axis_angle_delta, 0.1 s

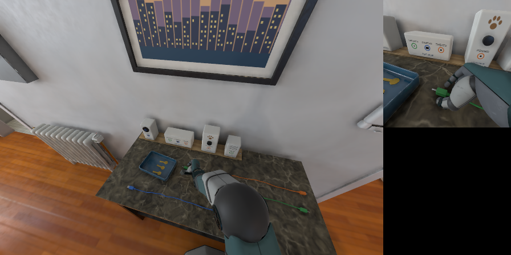R 37 637 14, -45 35 -82, 62 78 0, 20, tips 15 23 124, 15 72 125, 6 44 74. Base. Head 75 45. Camera -39 251 769, 18 68 -71, 97 -26 0

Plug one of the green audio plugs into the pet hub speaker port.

position: 0.0 -0.1 -0.2; rotation: -0.50 -0.15 -0.85 0.1; gripper: 1.5; thumb: -0.1 0.4 0.0; index: 0.0 -0.5 0.0; middle: 0.0 0.0 0.0
base: 0.0 0.0 0.0
